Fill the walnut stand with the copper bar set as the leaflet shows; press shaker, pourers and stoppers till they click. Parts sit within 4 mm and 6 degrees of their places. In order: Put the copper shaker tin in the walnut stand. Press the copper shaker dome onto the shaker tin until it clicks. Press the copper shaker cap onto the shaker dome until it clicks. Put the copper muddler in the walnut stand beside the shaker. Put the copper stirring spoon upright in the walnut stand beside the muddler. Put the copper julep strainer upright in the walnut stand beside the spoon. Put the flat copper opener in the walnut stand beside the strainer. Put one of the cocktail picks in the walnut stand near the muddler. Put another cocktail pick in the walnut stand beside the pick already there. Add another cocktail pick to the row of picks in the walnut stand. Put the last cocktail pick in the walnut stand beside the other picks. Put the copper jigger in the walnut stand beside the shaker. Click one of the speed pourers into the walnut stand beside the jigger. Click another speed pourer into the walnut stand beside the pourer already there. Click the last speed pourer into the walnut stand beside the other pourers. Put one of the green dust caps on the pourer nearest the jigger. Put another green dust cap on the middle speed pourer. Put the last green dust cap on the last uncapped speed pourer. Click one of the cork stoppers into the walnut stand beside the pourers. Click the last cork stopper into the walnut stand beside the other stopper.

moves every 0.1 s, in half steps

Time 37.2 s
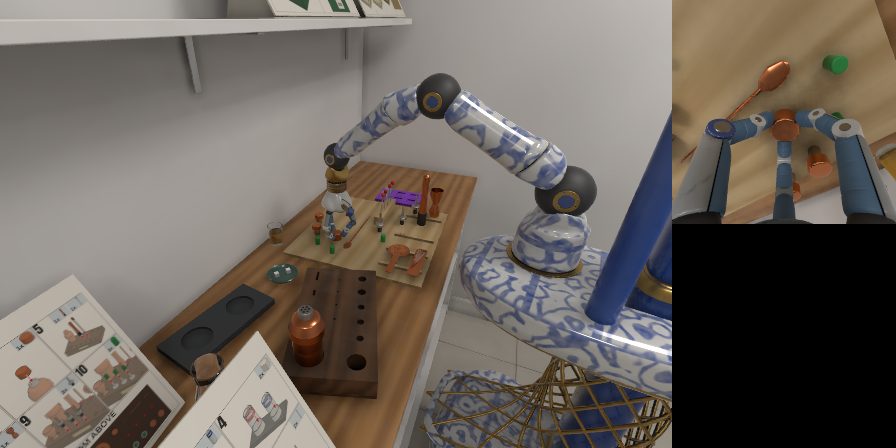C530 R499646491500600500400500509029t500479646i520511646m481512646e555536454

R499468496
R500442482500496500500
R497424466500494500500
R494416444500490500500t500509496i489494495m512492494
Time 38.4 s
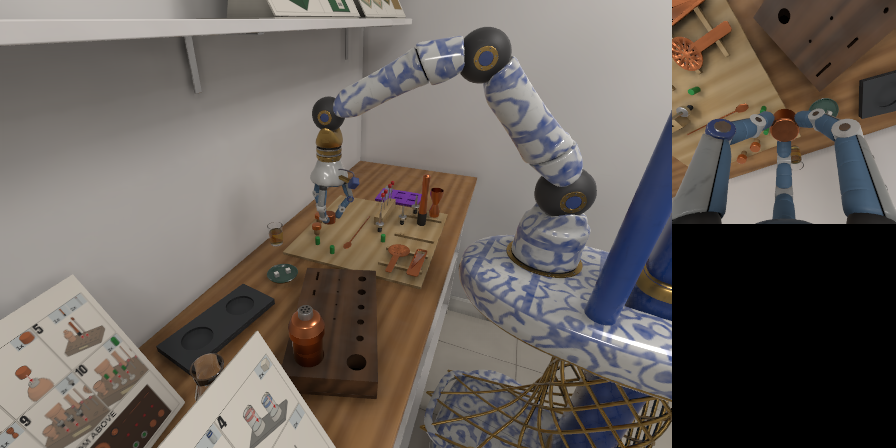C530 R494608451500600500401500483028t500479646i520511646m481511646e567514433

R488454399500482500500t500510496i488493495m514492494
R488456399500482500500t500509496i489494495m512493494
R488458397498482498500i490495496m511493495
R488460397498480498500
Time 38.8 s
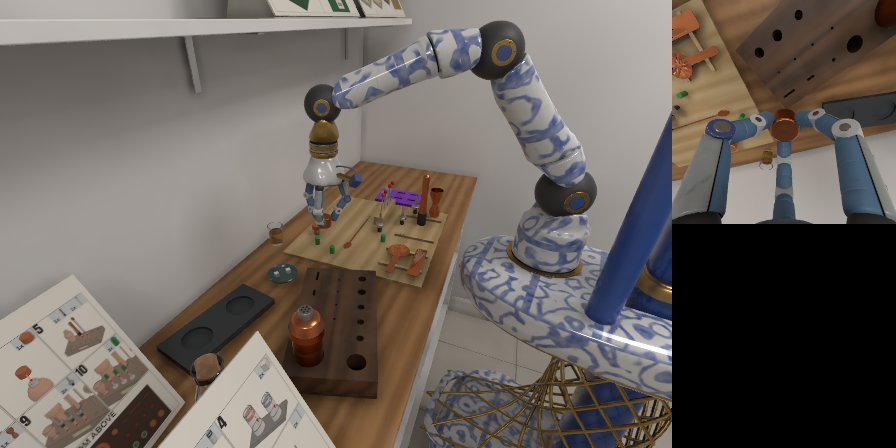C530 R491598427500600500405500469028t500479646i520511646m481512646e570512425

R488464397500480500500i489494495
R488466397500480500500i490494496
R488468395498482500500
R487472393498480500500i489494495
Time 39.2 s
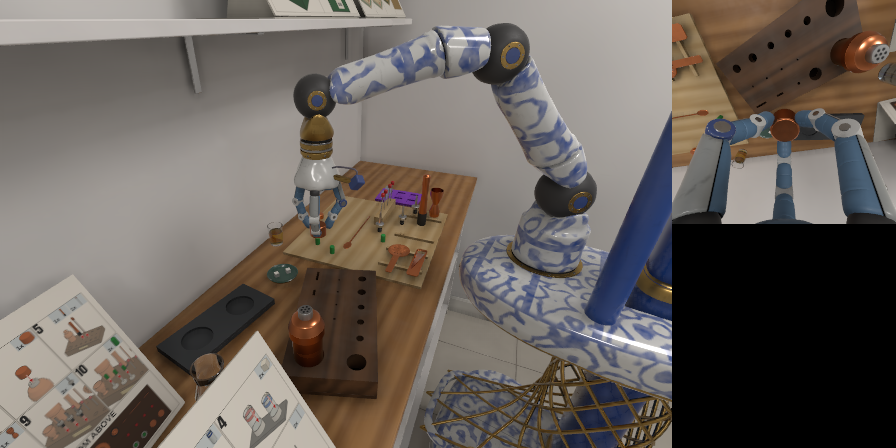C530 R489591405500600500410500456028t500479646i520511646m481512646e568513418

R487478393500480500500i490494495
R487484391500480500500
R487490391498480500500
R488502395498480500500
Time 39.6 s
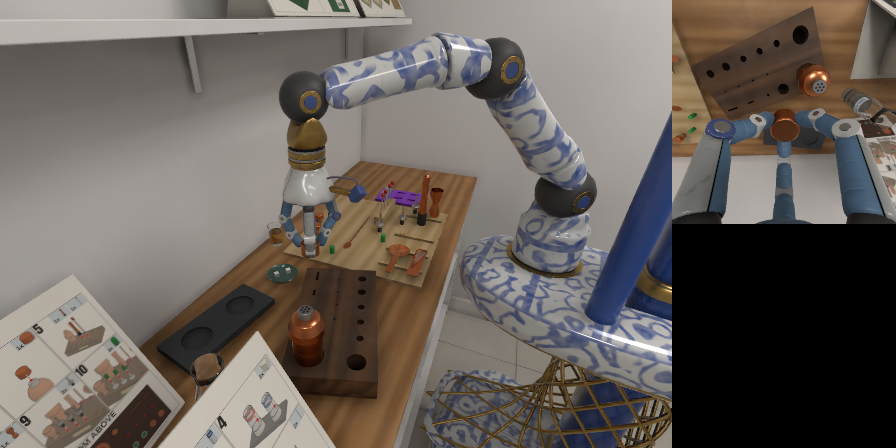C530 R486588382500600500418500443028t500479646i520511646m481512646e564518410

R487516403500482500500t500510496i488494495m512492494
R490534427500488500500t500511495i486493494m514491493
R494548454498492500500t500512495i485492493m516490492
R497542480
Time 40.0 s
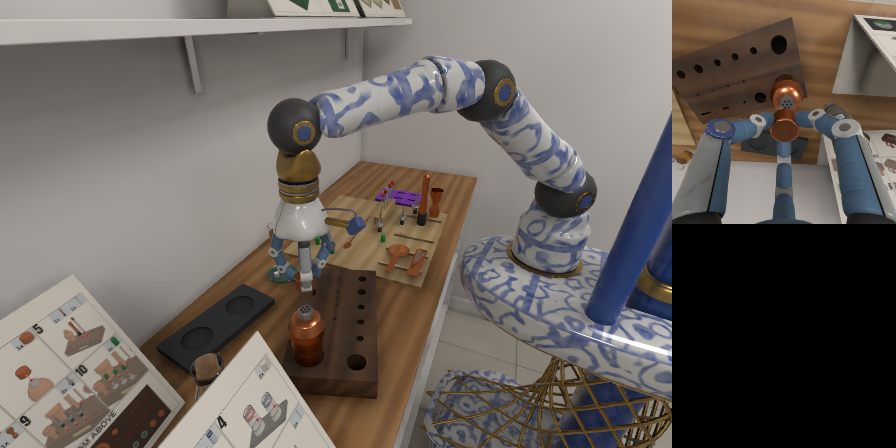C530 R484596369500600500423500436028t500479646i520511646m480511646e558525402

R499528492
R500514498t500510496i488493495m513492494
Rt500508497i490494496m511493495
hold
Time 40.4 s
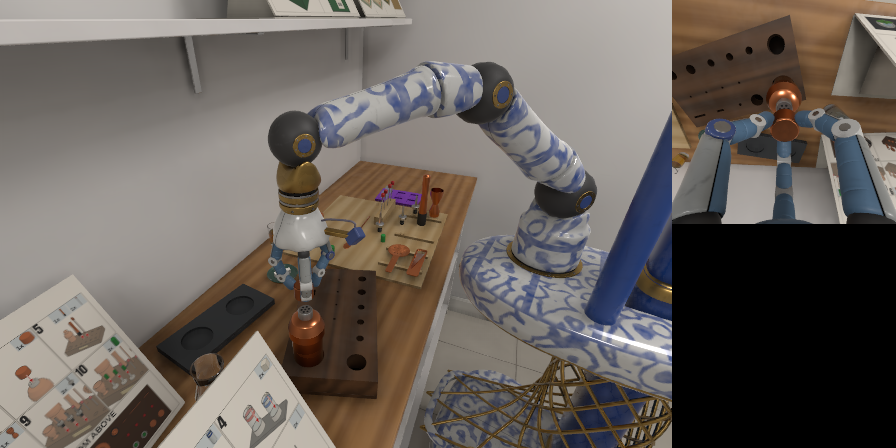C530 R484598368500600500423500436028t500479646i520511646m480511646e558526402

hold
hold
hold
hold
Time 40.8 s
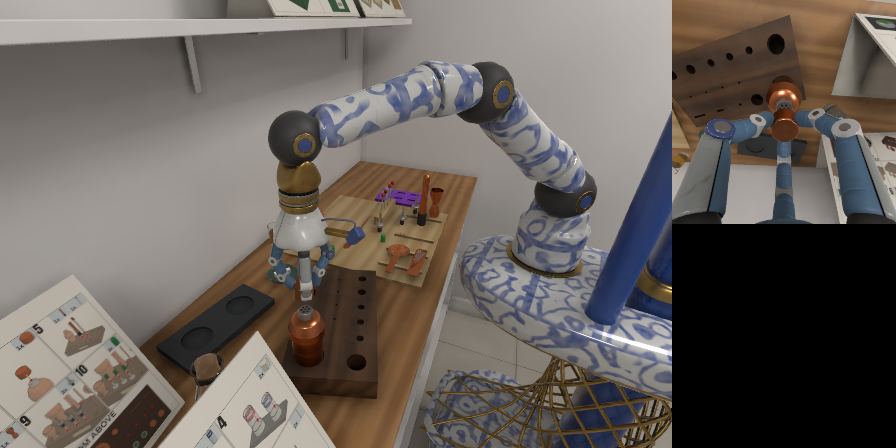C530 R484598368500600500423500436029t500479646i520511646m480511646e558526402

R502506502500500502500
R502514502
R502520500500500502500e505498491
R500524500500500502500
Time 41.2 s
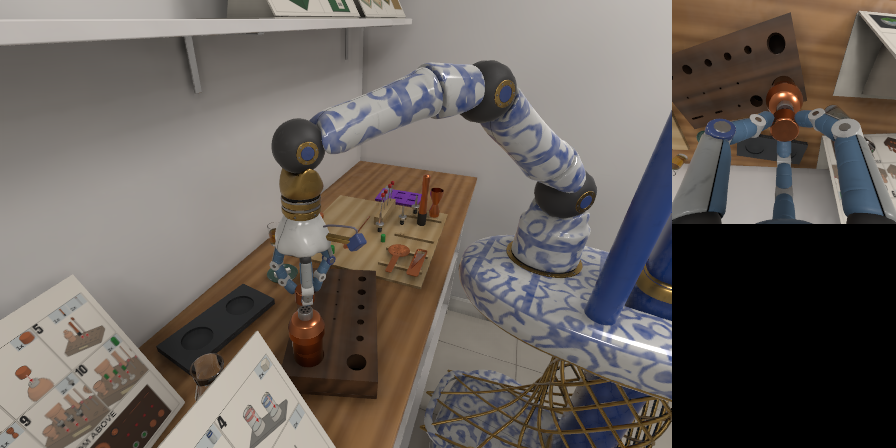C530 R484602368499600500423499436029t500478646i520511646m480511646e559525401

R500526500
R500526502
R500522502
R500518500
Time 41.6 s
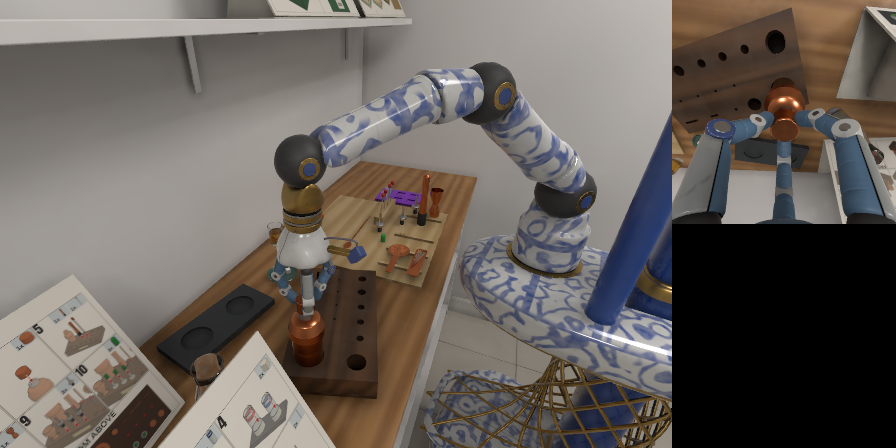C530 R484607368498600500423499436029t500478646i520511646m480511646e558526401

hold
hold
hold
hold
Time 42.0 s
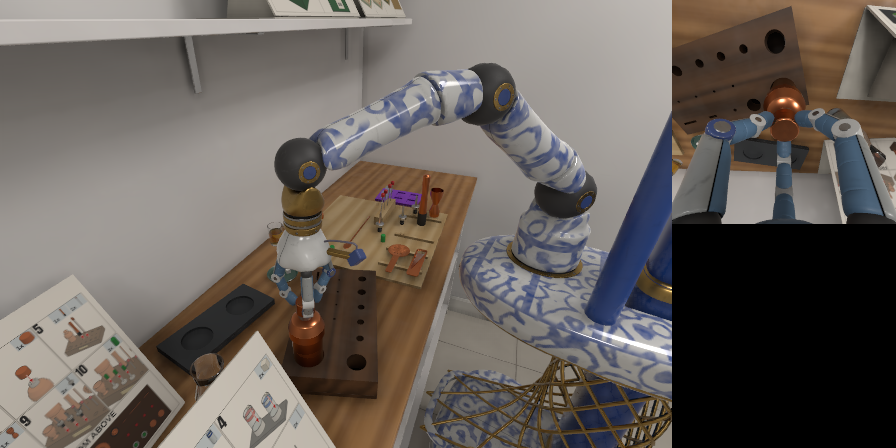C530 R484608368498600500423499436029t500478646i520511646m480511646e558526401

R500500500
R500504500t500515493i483490491m518490491
R500510500t500521489i475486484m526485484
R500516500t500522489i474485484
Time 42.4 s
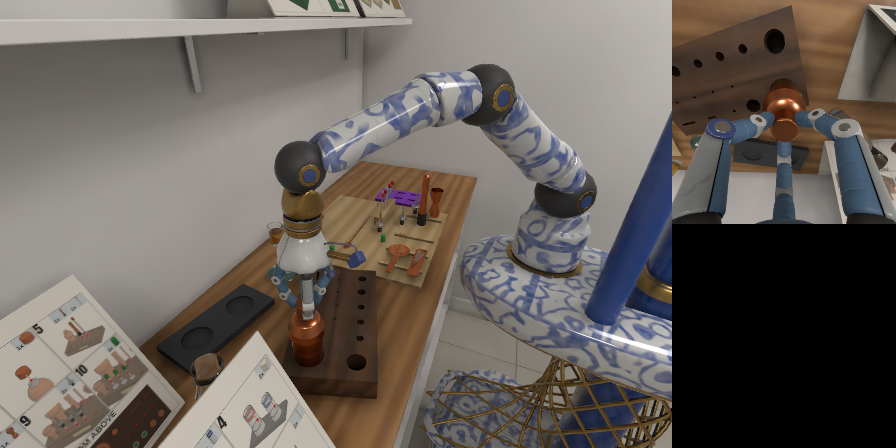C530 R484609368498600500423499436027t500479646i519511645m481511646e558526401

R500520500
R500522500m526484483
R500524502t500522488i473485483m528483482
R500524500502500500500t500525486i470483479m531481479
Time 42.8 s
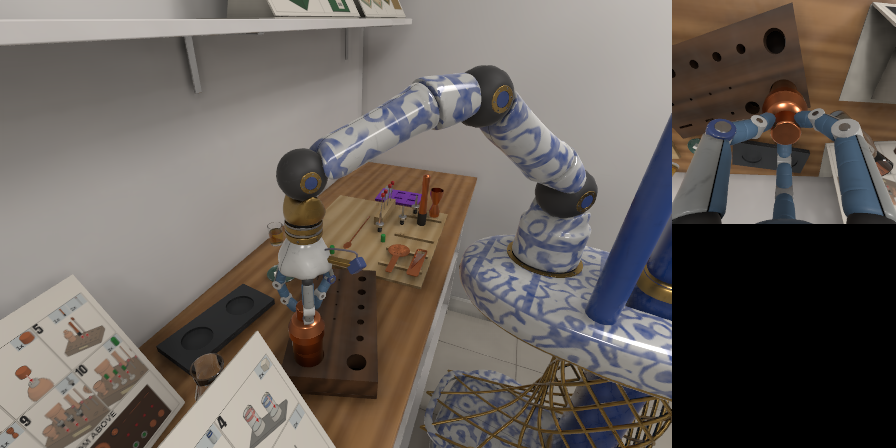C530 R484612368498600500423498436025t500481645i519511645m482511645e557527400

Rt500526485i467481476m533480476
Rt500527484i466480474m534480473
Ri466480475
hold
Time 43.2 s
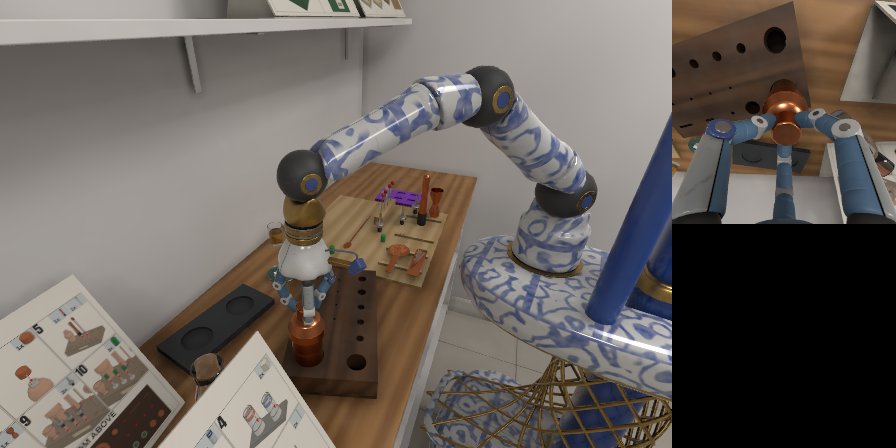C530 R484612368498600500423499436025t500482644i519511645m482511645e557527400

R500510500t500514493i481489490m519489489
R500502500t500499500i499500500m500500501
R500498500i501500500m499500500
Rt500499500i501500500m499500500
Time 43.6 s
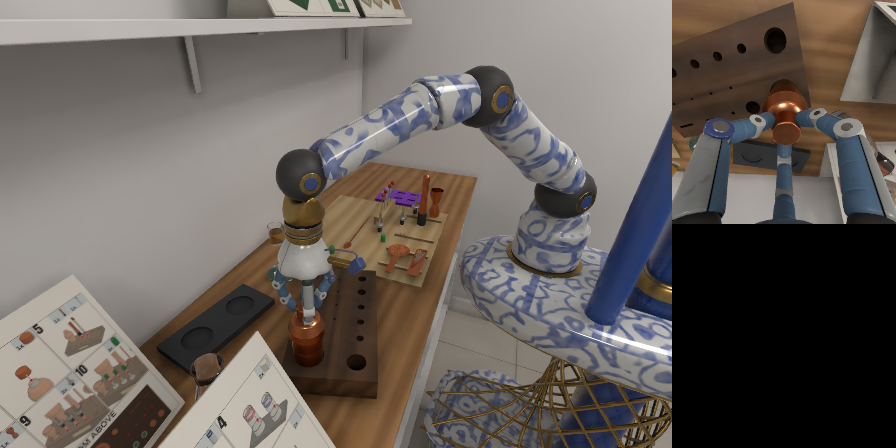C530 R484611368498600501423499436029t500479645i521512645m480512646e557527400

Rt500499500i501500500m499500500
Rt500499500
Rt500499500
Ri500500499m500500499
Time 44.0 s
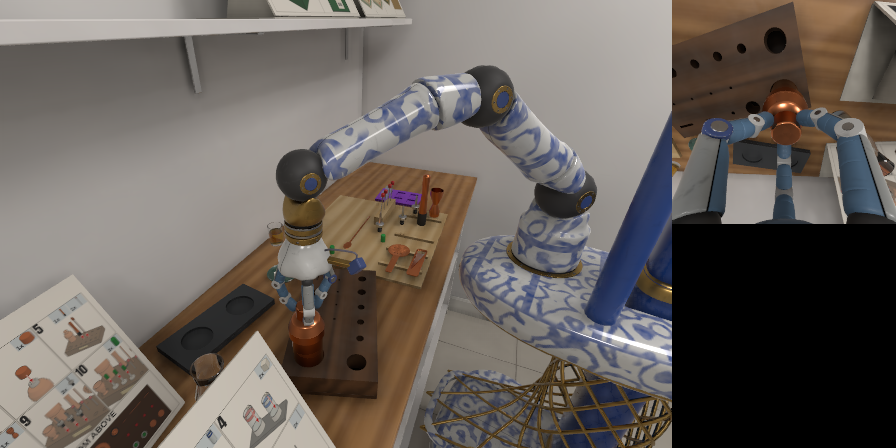C530 R484611368498600501423499436031t500478645i522512645m479512646e557527400

hold
R500492500
R500476500
R503456508
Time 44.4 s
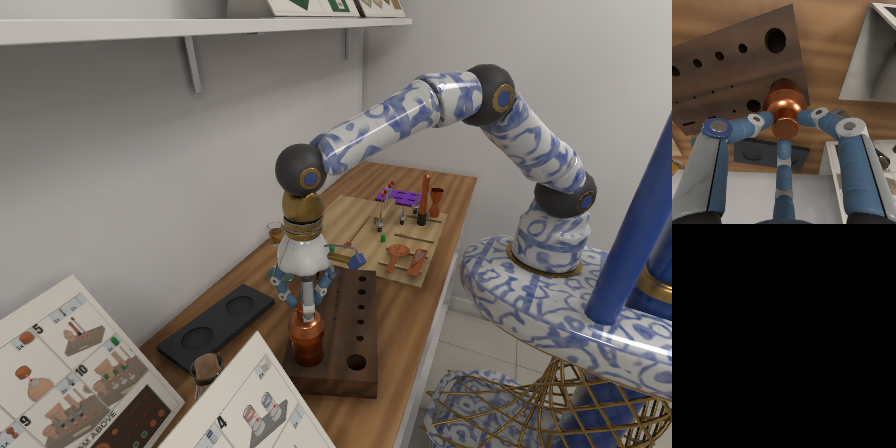C530 R484608368498600501423499436032t500478645i522512645m479512645e558526400

R507436523500502500500
R515428548500504500500t500498501i500500501m499501501
R520434574500506500500t500496501i501501501m498501501
R527446591500508498500t500496501i501501501
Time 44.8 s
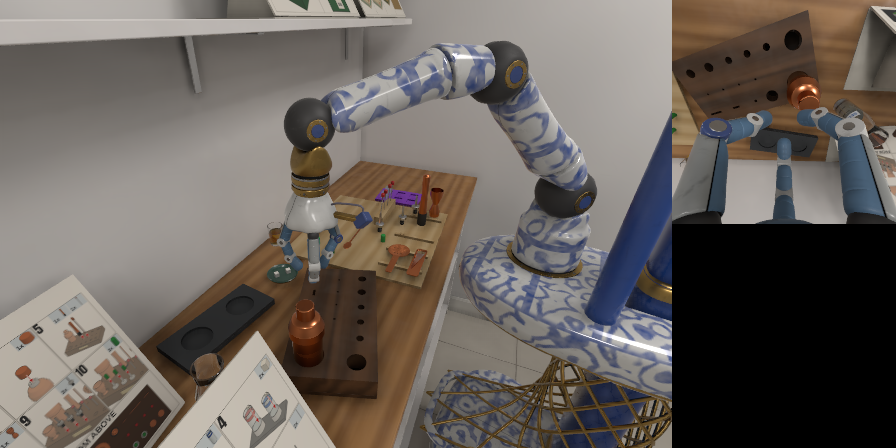C530 R487594380497600500421498438035t500475646i523513645m478513646e564519406

R532456599500510498500t500497501i501501501m498501501
R534464602500510498500t500498501i501501501
R538470604502510498500
R540474604502508498500
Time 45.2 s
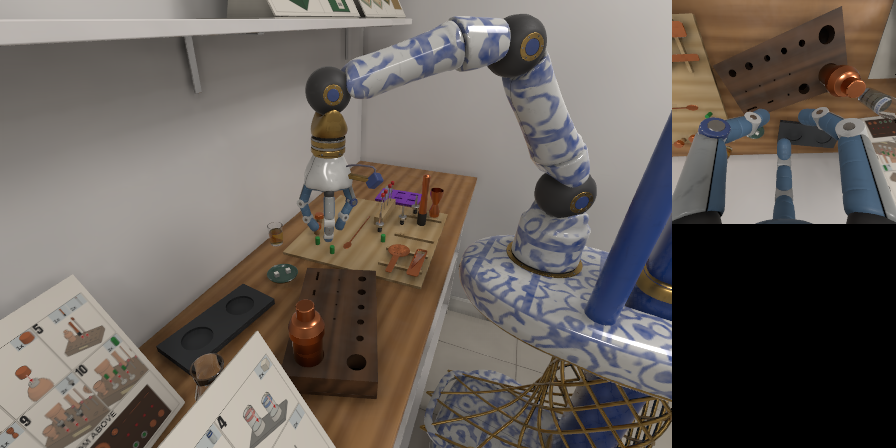C530 R495587401498600500417498444038t500473647i524514646m477514647e573509416

R542476603502508498500
R542480603502510498500
R544482603500510500500
R548484602500510500500
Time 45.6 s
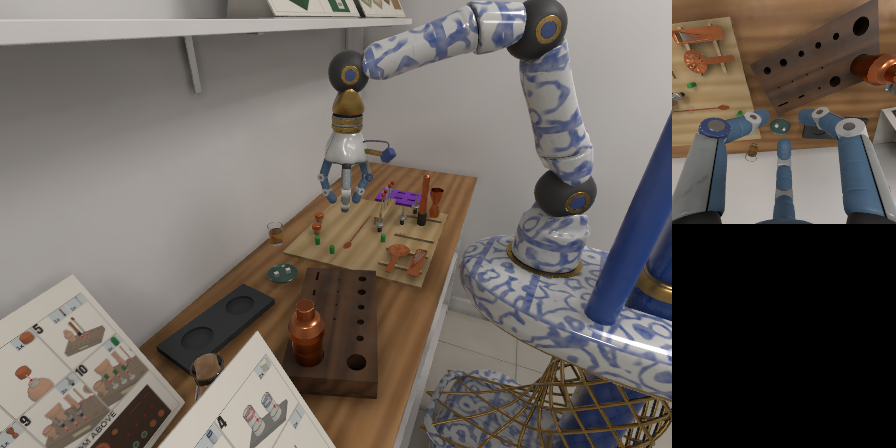C530 R504583423498600500413498450039t500473647i524514646m477514647e584503423

R550486602502510498500
R552488600502510498500
R554490600502510498500
R558492599502510498500
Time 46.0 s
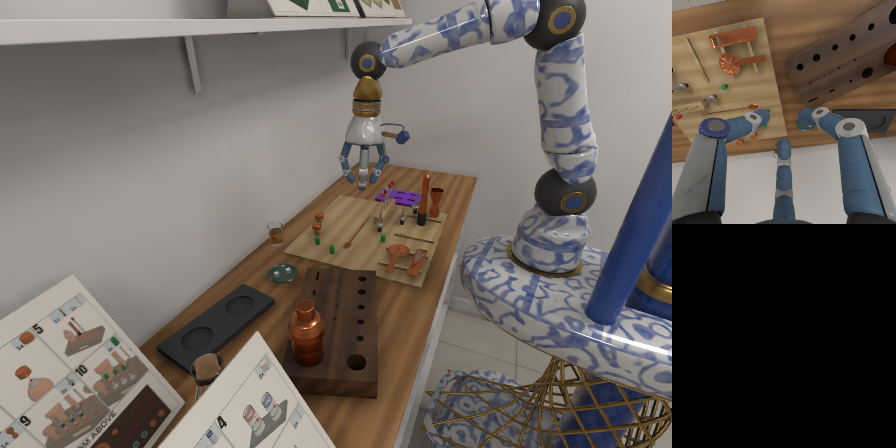C530 R515581444498600500410499456039t500473647i524514646m477514647e593500427

R560494597500512498500
R561496595500510498500
R563496594502510498500
R565498594502510498500
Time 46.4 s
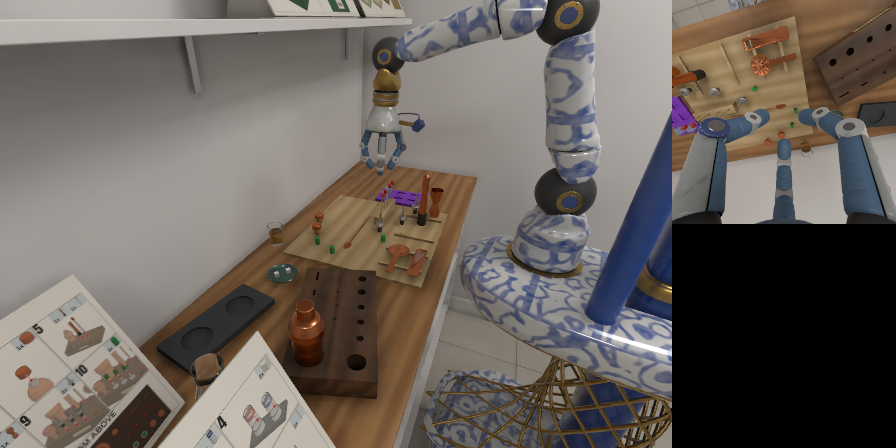C530 R528580464499600500407499463039t500473647i524514646m477514647e600498430

R565500592502510500500
R569504592502510500500
R571504589502510498500
R570508587500510498500
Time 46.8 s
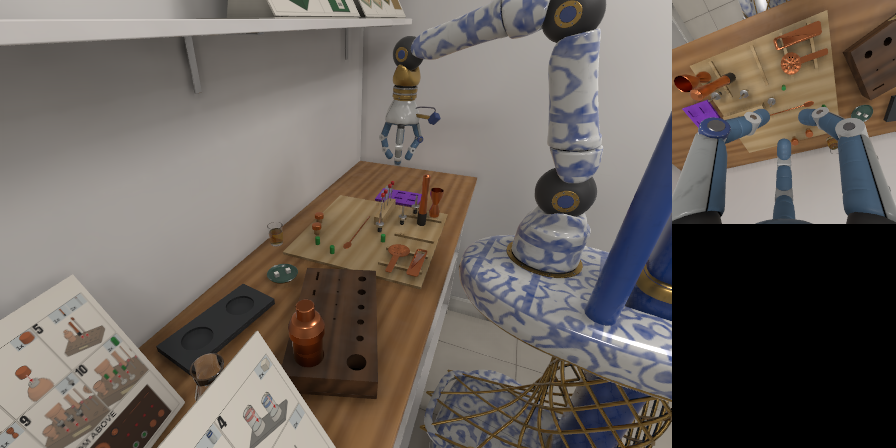C530 R542581483499600500405499470039t500473647i524514646m477514647e604498432

R572512585500510498500
R574516585502510500500
R578520584502510500500
R575526579502510498500
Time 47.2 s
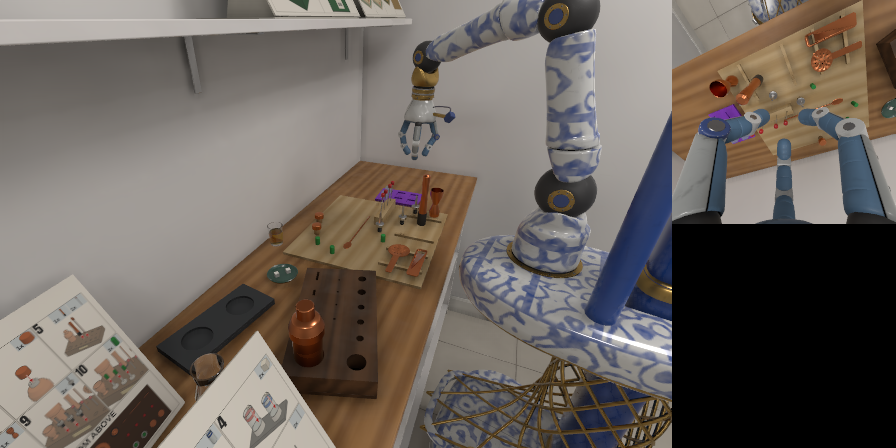C530 R558584501499600499403499477039t500473647i524514646m477514647e604498437

R573536575502510498500
R561546562502508500500
R546554544502506500500
R528552525
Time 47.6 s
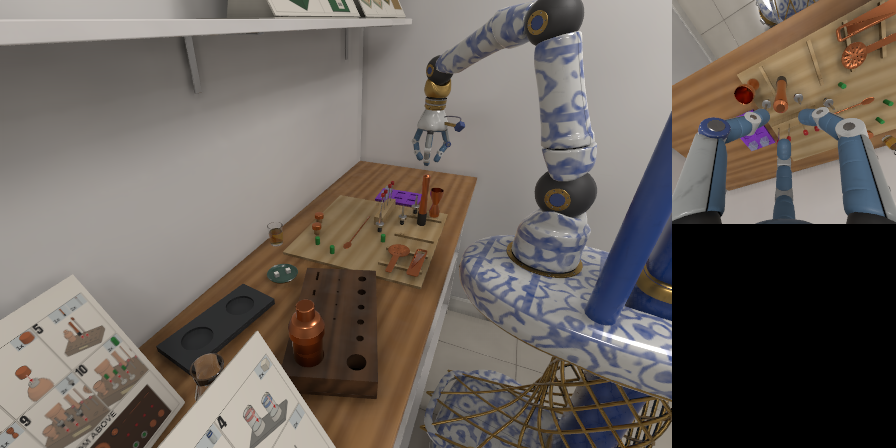C530 R570595512499600500402499482039t500473647i524514646m476514647e602500443

R512538511
R502522502
hold
R500502500
